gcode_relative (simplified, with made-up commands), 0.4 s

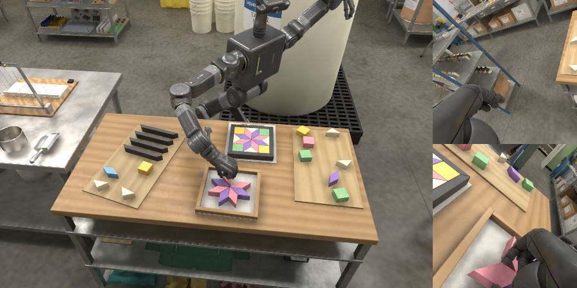R 425 -596 65, 1 1 -100, 77 64 1, 18, tips 16 24 124, 15 69 125, 6 45 63, -10 43 56, -22 42 51. L 265 288 452, 0 0 -100, -100 0 0, 96, tips 15 12 123, 21 -106 124, 4 -106 125, -13 -107 122, -28 -104 102. Base. Camera 1071 -1228 1100, -54 48 -69, 67 74 -1

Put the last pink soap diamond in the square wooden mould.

T1 G91 G1 X0.4 Y-0.3 Z-0.3 A0.0 B0.0 C0.0 S22.2
T1 M100 (thumb) -0.3 -9.5 1.0
T1 M100 (index) -0.7 9.4 1.4
